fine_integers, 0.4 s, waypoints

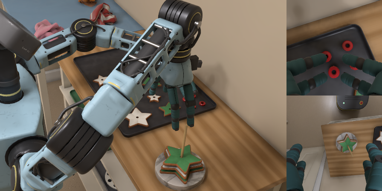R 399 -258 370, 0 0 -100, 0 100 0, 112, tips 19 -66 131, 19 66 131, -19 66 131, -19 -66 131. L 709 144 38, 49 -13 -86, -24 -97 0, 22, tips 19 19 109, 19 -19 109, -19 -19 109, -19 19 109. Base. Camera 73 -852 912, 31 73 -61, 93 -37 4
39890,-25814,36957,12,-31398,-14,11170,1860,-6585,13116,1857,6569,13121,-1857,6570,13121,-1857,-6569,13122,70860,14430,3787,29453,-3610,7995,2188,1857,1915,10884,1857,-1893,10877,-1857,-1890,10851,-1857,1874,10876,0,0,0

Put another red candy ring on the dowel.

39852,-25841,36960,12,-31405,-17,11170,1860,-6583,13117,1857,6567,13123,-1857,6567,13123,-1857,-6567,13123,71133,14654,3659,29499,-3591,8080,2263,1857,1938,10894,1857,-1896,10851,-1857,-1939,10866,-1857,1900,10853,20,-36,-2
